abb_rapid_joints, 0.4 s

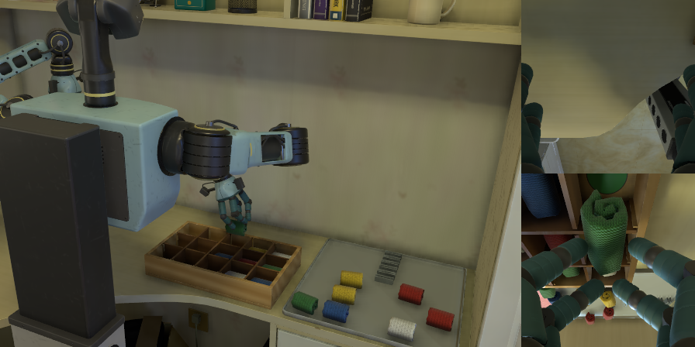R joints 80 22 -102 93 72 -98 73, 444 -136 129, 0 -42 -91, 100 0 0, 30, tips 19 -23 130, 19 23 131, -19 11 127, -19 -11 127. L joints 131 91 -99 130 -69 114 -46, 311 342 394, 0 0 -100, 0 -100 0, 112, tips 19 66 131, 19 -66 131, -19 -66 131, -19 66 131. Torso joints 762. Base. Camera -772 -703 808, 86 36 -37, 40 -92 3
T_ROB_R: MoveAbsJ [79.7,22.2,-102.5,92.6,71.9,-98.3,73.3], vmax, fine, tool0;
T_ROB_R: g_MoveTo 30.0;
T_ROB_R: Set_thumb [18.6,-22.9,130.3];
T_ROB_R: Set_index [18.6,23.3,130.7];
T_ROB_R: Set_middle [-18.6,11.2,127.0];
T_ROB_R: Set_ring [-18.6,-11.0,127.1];
T_ROB_L: MoveAbsJ [130.6,90.7,-99.2,129.8,-69.0,113.9,-46.3], vmax, fine, tool0;
T_ROB_L: g_MoveTo 111.7;
T_ROB_L: Set_thumb [18.6,66.1,131.0];
T_ROB_L: Set_index [18.6,-66.1,131.0];
T_ROB_L: Set_middle [-18.6,-66.1,131.0];
T_ROB_L: Set_ring [-18.6,66.1,131.0];
Set_torso [761.7];
Set_base [0.0,0.0,0.0];

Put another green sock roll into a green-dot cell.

T_ROB_R: MoveAbsJ [77.5,21.2,-103.6,90.2,70.0,-96.2,73.2], vmax, fine, tool0;
T_ROB_R: g_MoveTo 15.1;
T_ROB_R: Set_thumb [18.6,-14.7,128.2];
T_ROB_R: Set_index [18.6,9.5,126.7];
T_ROB_R: Set_middle [-18.6,10.9,126.9];
T_ROB_R: Set_ring [-18.6,-10.7,127.0];
Set_base [0.0,-0.1,0.0];
